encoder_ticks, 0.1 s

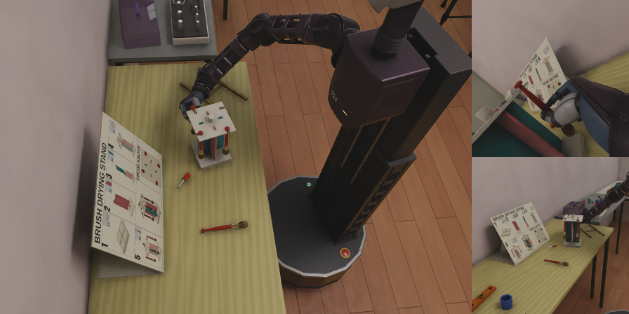R joints 29 57 -68 63 19 55 126, 478 -251 126, 8 100 -4, 100 -8 1, 2, tips 13 29 104, 13 49 106, 6 38 52, -9 36 47, -18 35 43. Torso joints 750. Base. Camera 699 575 1240, -23 -48 -84, -93 35 5
2383,2695,1271,2763,2265,2679,3487,2,13,29,104,13,49,106,6,38,52,-9,36,47,-18,35,43,750,0,0,2048

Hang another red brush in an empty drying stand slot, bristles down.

2379,2695,1274,2784,2268,2658,3477,0,14,39,101,15,37,102,6,38,52,-9,35,47,-18,34,43,750,0,0,2048
